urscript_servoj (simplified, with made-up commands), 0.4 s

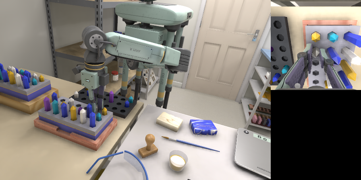R joints -57 107 74 95 71 104 44, 719 53 988, 0 0 -100, 100 6 0, 16. Torso joints 602. Base. Camera 1185 398 1370, -82 -34 -47, -42 90 9
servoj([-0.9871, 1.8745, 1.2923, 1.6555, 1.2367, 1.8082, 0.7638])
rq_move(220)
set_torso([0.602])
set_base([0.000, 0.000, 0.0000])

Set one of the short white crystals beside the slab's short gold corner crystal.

servoj([-0.9887, 1.8712, 1.2948, 1.6598, 1.2395, 1.8049, 0.7628])
rq_move(188)
